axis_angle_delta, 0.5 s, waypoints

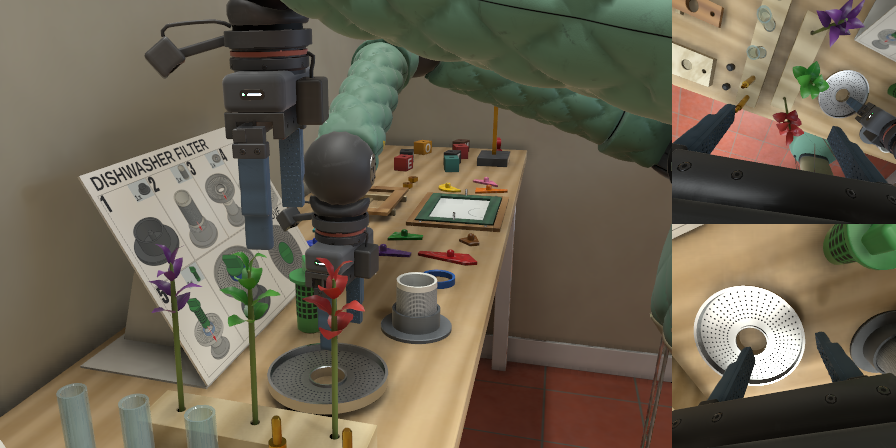R 652 252 59, 0 0 -100, -26 -97 0, 72. L 669 483 280, 0 0 -100, 0 -100 0, 110. Camera 532 1015 440, 15 -94 -30, -99 -15 -2

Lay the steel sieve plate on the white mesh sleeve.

right position: 0.1 0.1 -3.5; rotation: 0.74 -0.66 0.08 0.1
left position: 0.0 0.1 0.0; rotation: -0.84 0.53 -0.10 0.1
